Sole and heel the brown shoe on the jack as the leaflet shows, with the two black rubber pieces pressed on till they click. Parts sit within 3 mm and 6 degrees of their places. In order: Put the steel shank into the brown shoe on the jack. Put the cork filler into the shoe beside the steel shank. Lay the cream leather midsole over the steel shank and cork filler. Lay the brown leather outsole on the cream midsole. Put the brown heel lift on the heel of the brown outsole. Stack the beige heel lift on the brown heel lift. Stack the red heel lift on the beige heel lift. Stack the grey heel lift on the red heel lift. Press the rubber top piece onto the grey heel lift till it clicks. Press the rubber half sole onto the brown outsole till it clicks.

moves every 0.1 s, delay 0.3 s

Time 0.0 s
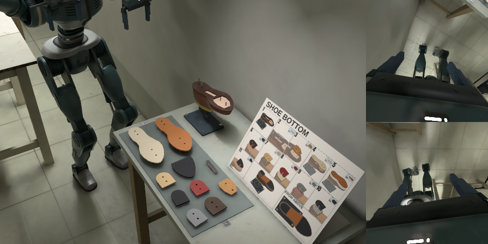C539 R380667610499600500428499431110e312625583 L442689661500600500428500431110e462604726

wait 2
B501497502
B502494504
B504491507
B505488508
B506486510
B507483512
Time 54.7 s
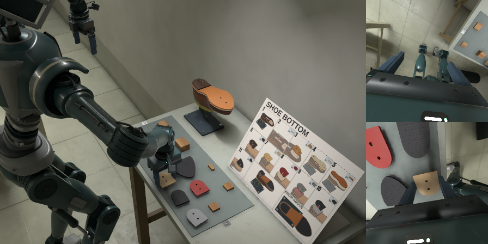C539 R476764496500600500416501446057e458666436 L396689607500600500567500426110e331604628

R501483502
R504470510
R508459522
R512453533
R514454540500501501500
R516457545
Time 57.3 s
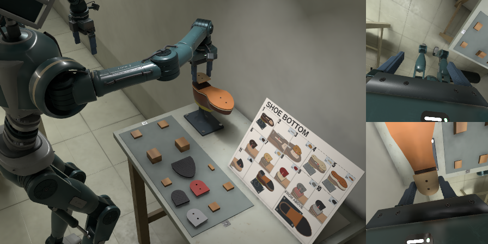C539 R511715588500600500414500449056e479658521 L396689607500600500567500426110e331604628

R500505500
R500506500
R500506500
R500506500
R500506500
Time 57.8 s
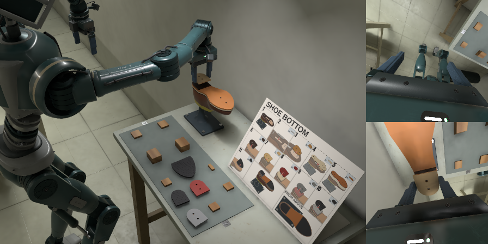C539 R511717588500600500414500449056e479658521 L396689607500600500567500426110e331604628

R500506499
R500506500
R500506500
R500506500
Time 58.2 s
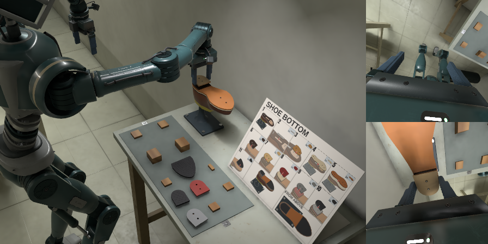C539 R511719588500600500414500449056e479660521 L396689607500600500567500426110e331604628

R500505500
hold
hold
hold
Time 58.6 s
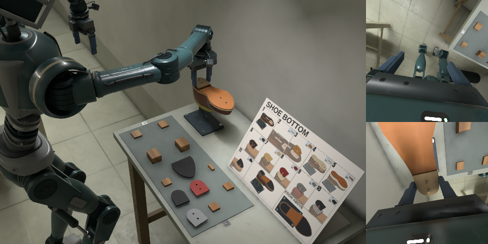C539 R511722588500600500414500449056e479661521 L396689607500600500567500426110e331604628

R500502500500501501513
hold
hold
hold
R500495500
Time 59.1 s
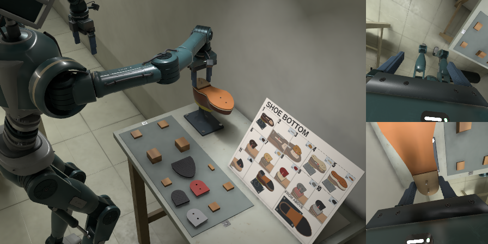C539 R511722588500600500414500450060e479661521 L395689607500600500567500426110e331604628

R500485500
R500477496
R499475485
R499479470e509485467
